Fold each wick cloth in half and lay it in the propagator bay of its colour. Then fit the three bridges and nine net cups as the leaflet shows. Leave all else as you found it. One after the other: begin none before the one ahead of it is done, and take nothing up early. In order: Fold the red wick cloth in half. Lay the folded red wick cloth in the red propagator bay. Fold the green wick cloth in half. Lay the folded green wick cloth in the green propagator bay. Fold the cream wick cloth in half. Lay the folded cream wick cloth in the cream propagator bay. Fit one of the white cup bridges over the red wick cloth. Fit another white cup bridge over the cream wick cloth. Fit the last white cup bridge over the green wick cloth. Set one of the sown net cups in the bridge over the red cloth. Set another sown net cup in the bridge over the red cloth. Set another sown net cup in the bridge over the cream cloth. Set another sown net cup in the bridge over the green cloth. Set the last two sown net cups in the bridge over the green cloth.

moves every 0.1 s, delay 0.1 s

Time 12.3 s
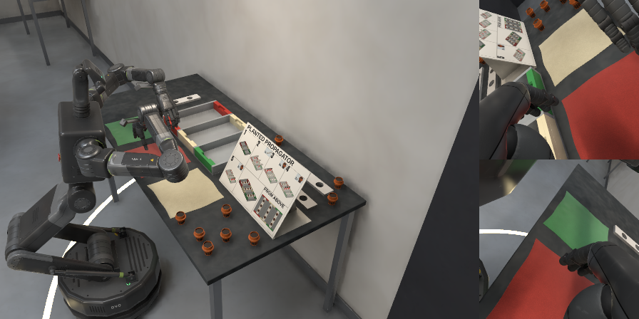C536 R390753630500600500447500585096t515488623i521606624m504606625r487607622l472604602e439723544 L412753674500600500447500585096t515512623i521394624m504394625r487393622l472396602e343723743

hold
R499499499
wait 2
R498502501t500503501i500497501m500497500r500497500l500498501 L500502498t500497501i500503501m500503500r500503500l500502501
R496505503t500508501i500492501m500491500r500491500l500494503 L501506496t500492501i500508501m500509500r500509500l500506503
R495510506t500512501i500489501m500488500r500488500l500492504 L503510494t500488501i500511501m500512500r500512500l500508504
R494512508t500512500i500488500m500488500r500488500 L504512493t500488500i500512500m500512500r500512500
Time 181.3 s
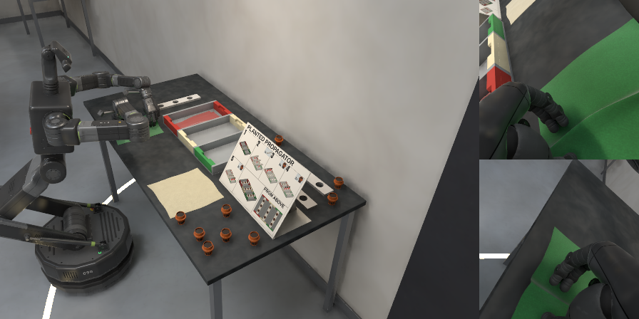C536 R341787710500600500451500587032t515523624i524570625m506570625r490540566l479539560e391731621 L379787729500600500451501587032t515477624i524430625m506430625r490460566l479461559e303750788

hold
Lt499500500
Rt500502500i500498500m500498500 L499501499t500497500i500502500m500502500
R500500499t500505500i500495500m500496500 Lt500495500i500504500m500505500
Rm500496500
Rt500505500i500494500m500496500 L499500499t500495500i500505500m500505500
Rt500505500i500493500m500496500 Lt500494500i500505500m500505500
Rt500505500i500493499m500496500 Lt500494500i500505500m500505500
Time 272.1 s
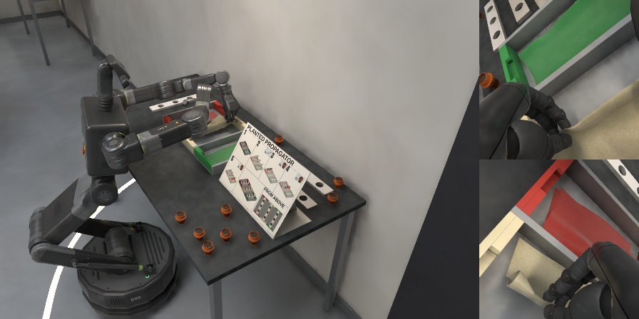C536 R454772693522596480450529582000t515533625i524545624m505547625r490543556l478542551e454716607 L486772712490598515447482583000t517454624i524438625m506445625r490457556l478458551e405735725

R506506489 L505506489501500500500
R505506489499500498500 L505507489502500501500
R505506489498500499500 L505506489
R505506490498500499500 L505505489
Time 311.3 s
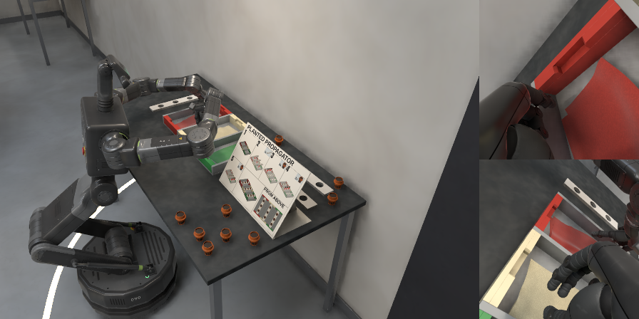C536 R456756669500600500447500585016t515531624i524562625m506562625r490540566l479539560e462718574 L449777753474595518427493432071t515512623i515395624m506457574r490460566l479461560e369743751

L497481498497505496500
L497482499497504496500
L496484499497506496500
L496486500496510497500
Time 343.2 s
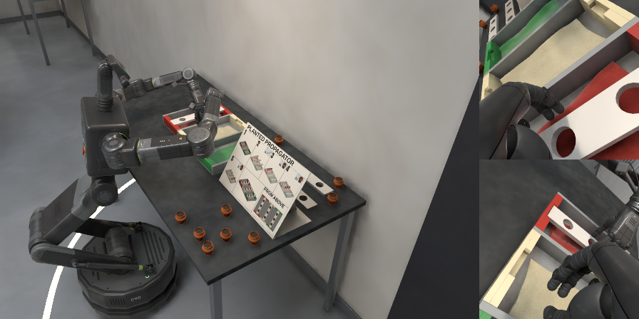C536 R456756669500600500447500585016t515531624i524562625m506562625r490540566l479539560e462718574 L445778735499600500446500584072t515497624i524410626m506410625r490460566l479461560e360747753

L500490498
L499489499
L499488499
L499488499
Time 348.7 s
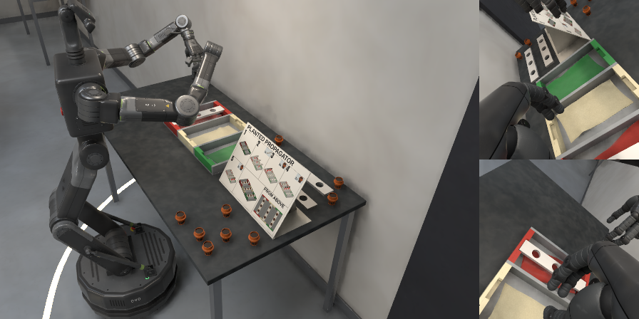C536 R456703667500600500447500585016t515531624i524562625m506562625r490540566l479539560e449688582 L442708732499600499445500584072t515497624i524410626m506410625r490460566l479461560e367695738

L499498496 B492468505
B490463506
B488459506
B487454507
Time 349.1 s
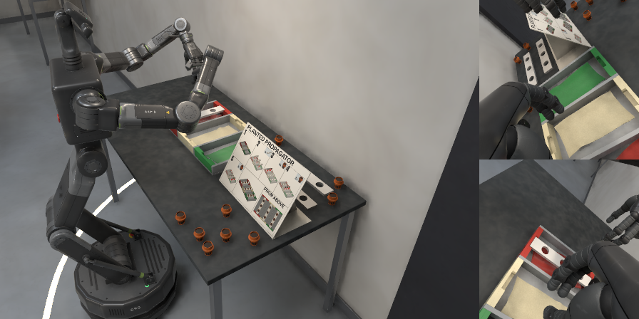C536 R457703654500600500445500584016t515531624i524562625m506562625r490540566l479539560e451688569 L442708719499600500444500583072t515497624i524410626m506410625r490460566l479461560e367695724

B486449508
B485445508
B484442508
B484439509
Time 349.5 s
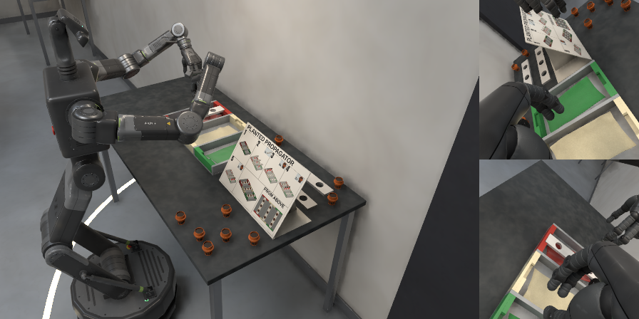C536 R458703634500600500443500582016t515531624i524562625m506562625r490540566l479539560e454688549 L442708699499600500442500582072t515497624i524410626m506410625r490460566l479461560e366695702

B483435510
B482433510
B481432510
B481431511
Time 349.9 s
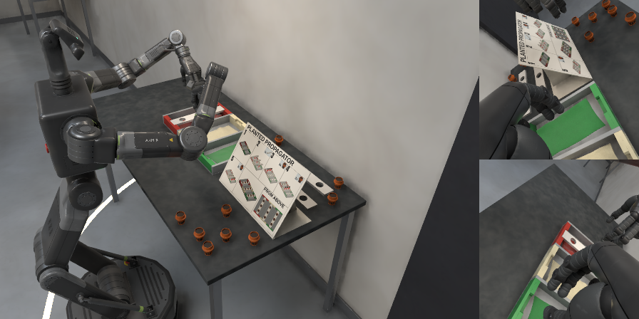C536 R461703609500600500441500581016t515531624i524562625m506562625r490540566l479539560e460688524 L443708673499600499440500580072t515497624i524410626m506410625r490460566l479461560e367695674

B481428511
B481428511
B481430510
B481430511
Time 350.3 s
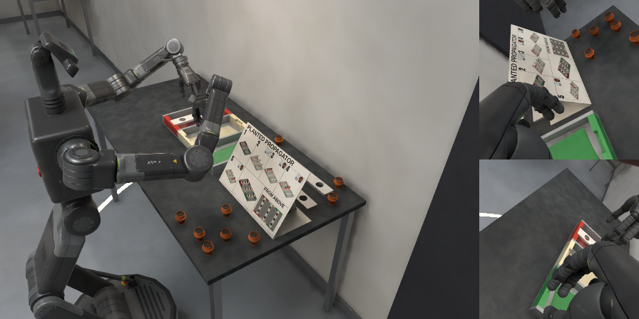C536 R465703581500600500439500579016t515531624i524562625m506562625r490540566l479539560e466688496 L445708644499600500438500578072t515497624i524410626m506410625r490460566l479461560e369695643

B481430511
B482433510
B482434509
B483437509
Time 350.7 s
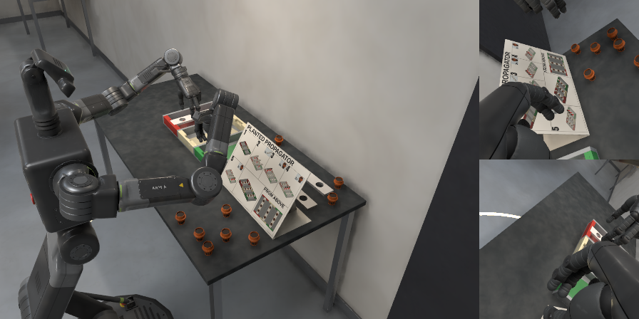C536 R469703554500600500436500577016t515531624i524562625m506562625r490540566l479539560e473688469 L447708616499600500435500576072t515497624i524410626m506410625r490460566l479461560e371695613

B484440509
B485444509
B485448508
B487452507
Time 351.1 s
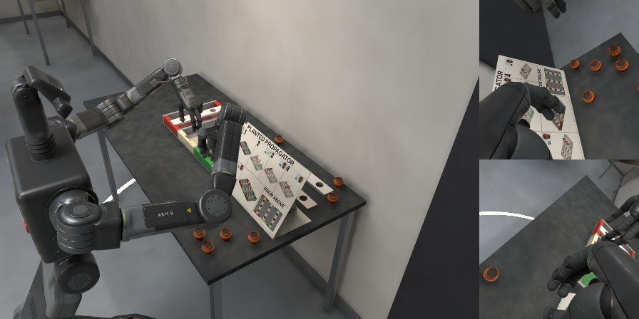C536 R474703530500600500434500575016t515531624i524562625m506562625r490540566l479539560e480688446 L451708592499600500433500574072t515497624i524410626m506410625r490460566l479461560e375695586

B488457506
B489461506
B491466505
B493472505
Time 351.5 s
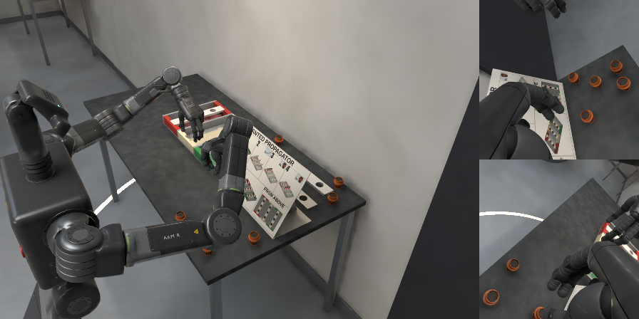C536 R478703512500600500433500574016t515531624i524562625m506562625r490540566l479539560e486688428 L453708574499600500432500573072t515497624i524410626m506410625r490460566l479461560e377695567

B494478504
B495484502
B497489501
hold
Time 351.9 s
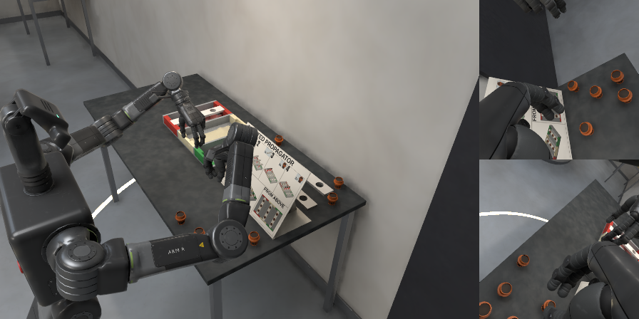C536 R481703503500600500432500573016t515531624i524562625m506562625r490540566l479539560e489688419 L455708564499600500431500572072t515497624i524410626m506410625r490460566l479461560e379695557

hold
hold
hold
hold
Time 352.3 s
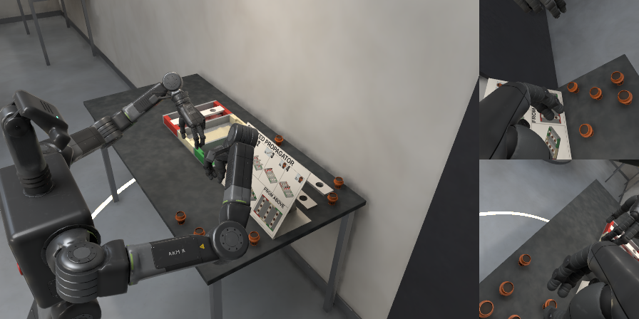C536 R481703503500600500432500573016t515531624i524562625m506562625r490540566l479539560e489688418 L455708564499600499431500572072t515497624i524410626m506410625r490460566l479461560e379695556

hold
hold
hold
hold
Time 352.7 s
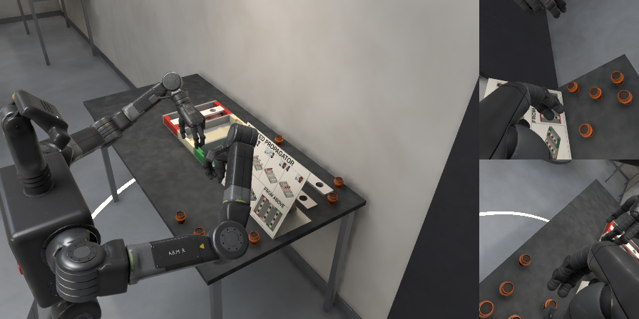C536 R480703502500600500432500573016t515531624i524562625m506562625r490540566l479539560e489688418 L455708564499600500431500572072t515497624i524410626m506410625r490460566l479461560e379695556

hold
B500498503
B500494508
B500489515
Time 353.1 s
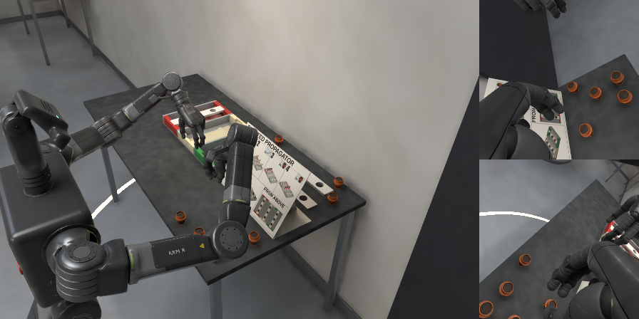C536 R480703503500600500431500573016t515531624i524562625m506562625r490540566l479539560e490688418 L454708564499600499430500572072t515497624i524410626m506410625r490460566l479461560e379695556

B500483522
B500478529
B500473535
B500469541
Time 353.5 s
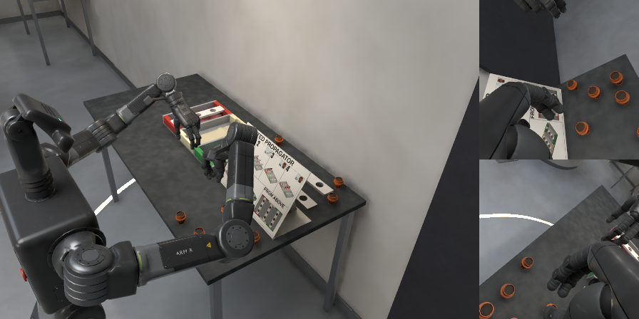C536 R479703503500600500427500568016t515531624i524562625m506562625r490540566l479539560e494688419 L450708563500600499426500567072t515497624i524410626m506410625r490460566l479461560e375695549

B500465547
B500460553
B501456558
B502452564
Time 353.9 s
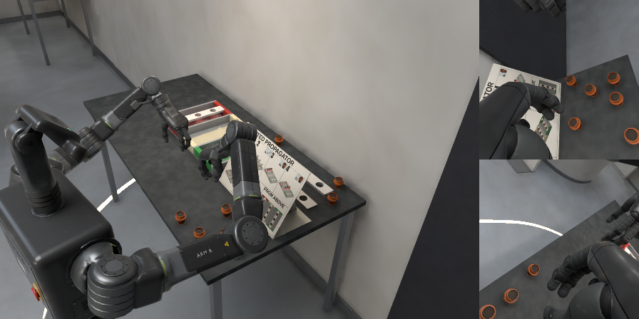C536 R477703503500600500418500558016t515531624i524562625m506562625r490540566l479539560e503688422 L439708558500600499418500557072t515497624i524410626m506410625r490460566l479461560e367695534

R502499497 B502450567
B501447571
B502444575
B502441579
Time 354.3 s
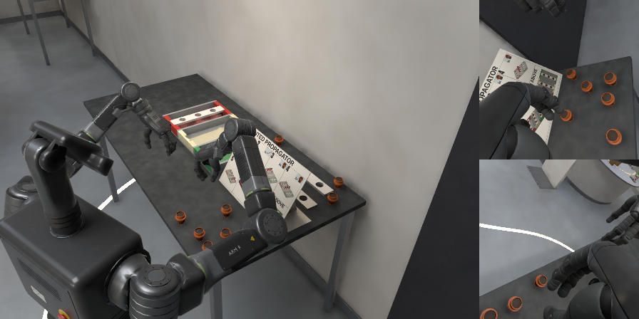C536 R474703503500600500408500540016t515531624i524562625m506562625r490540566l479539560e515688429 L426708549500600499408500539072t515497624i524410626m506410625r490460566l479461560e360695512

B503439581
B503438582
B503438583
B503436585
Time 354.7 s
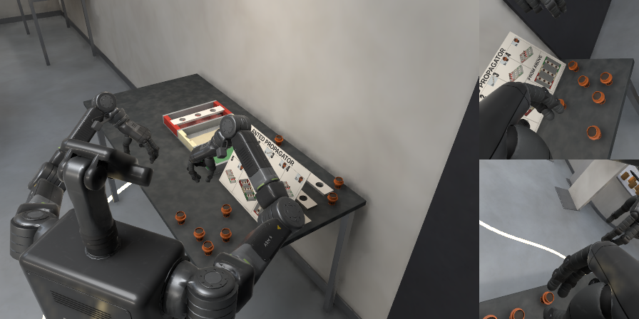C536 R470703501500600500401500517016t515531624i524562625m506562625r490540566l479539560e528688440 L412708535500600499401500516072t515497624i524410626m506410625r490460566l479461560e357695483

B503437584
B503437584
B503437585
B502439582
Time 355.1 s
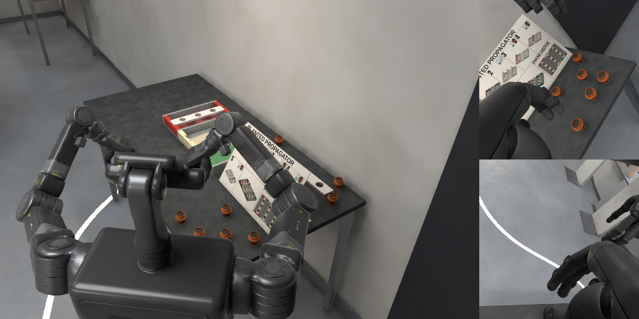C536 R466703499500600500400500491016t515531624i524562625m506562625r490540566l479539560e538688454 L401708517500600499401500490072t515497624i524410626m506410625r490460566l479461560e362695452

B502441579
B502442577
B502443575
B502448570
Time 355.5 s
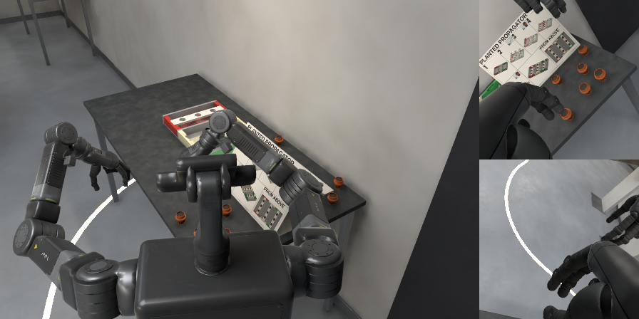C536 R463703496500600500406500467016t515531624i524562625m506562625r490540566l479539560e543688470 L396708497500600499406500466072t515497624i524410626m506410625r490460566l479461560e373695425

B502450567
B501453562
B501457556
B501461552
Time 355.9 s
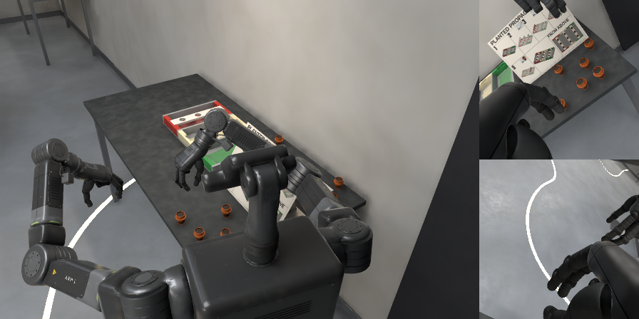C536 R461703493500600500414500449016t515531624i524562625m506562625r490540566l479539560e545688484 L396708481500600499415500448072t515497624i524410626m506410625r490460566l479461560e388695406

B501465547
B500471539
B500475534
B500479528
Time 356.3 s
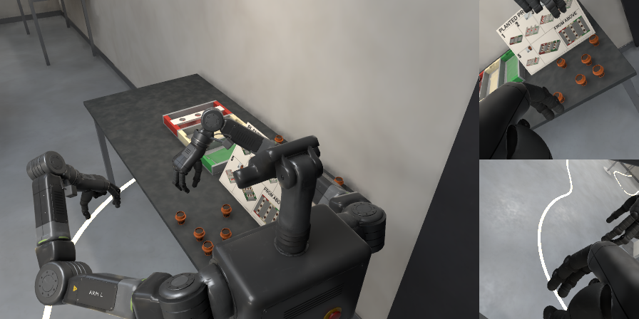C536 R461703491500600500422500437016t515531624i524562625m506562625r490540566l479539560e545688494 L397708470500600499423500436072t515497624i524410626m506410625r490460566l479461560e400695394

B500484521
B499490514
B499495507
B502495502
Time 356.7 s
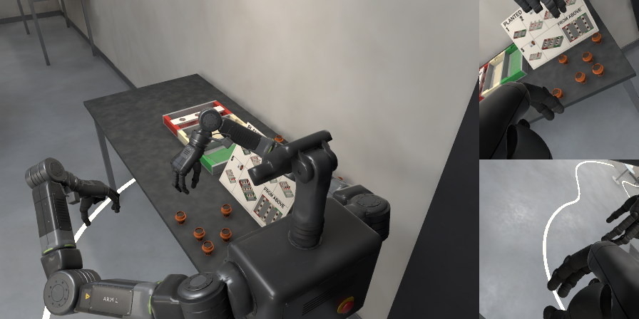C536 R460703490500600500427500432016t515531624i524562625m506562625r490540566l479539560e544688498 L399708465500600499428500431072t515497624i524410626m506410625r490460566l479461560e406695389

B507488500
B512476500
B518464500
B523455500
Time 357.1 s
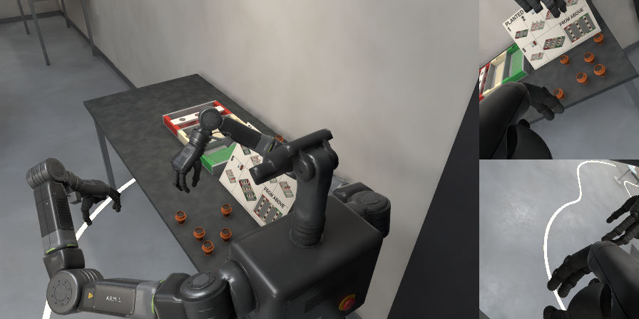C536 R461703493500600501427501431016t515531624i524562625m506562625r490540566l479539560e547688504 L400708467501600500428501431072t515497624i524410626m506410625r490460566l479461560e410695394

B526449500
B527446500
B527445500
B526449501
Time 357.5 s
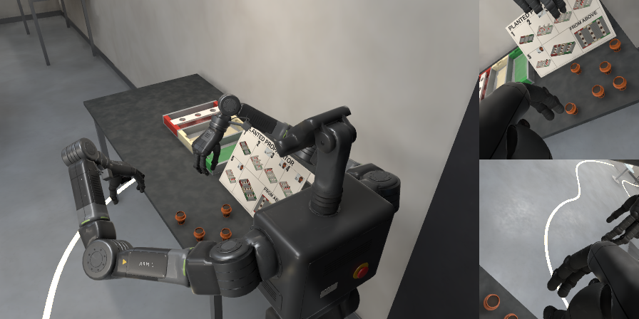C536 R476703516500600500427500432016t515531624i524562625m506562625r490540566l479539560e560688525 L414708491500600499428500431072t515497624i524410626m506410625r490460566l479461560e422695415

B523454501
B519462500
B513473500
B508484500
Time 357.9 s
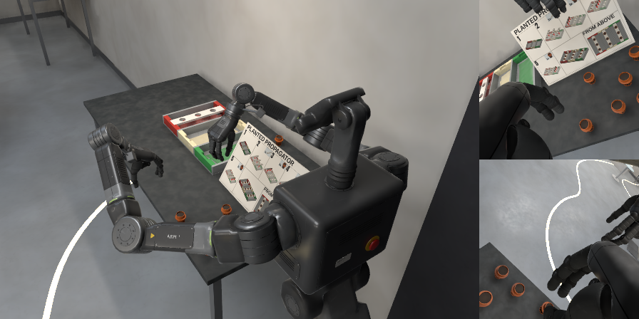C536 R487703535500600500427500431016t515531624i524562625m506562625r490540566l479539560e571688544 L426708509500600499428500430072t515497624i524410626m506410625r490460566l479461560e434695433

hold
hold
hold
hold
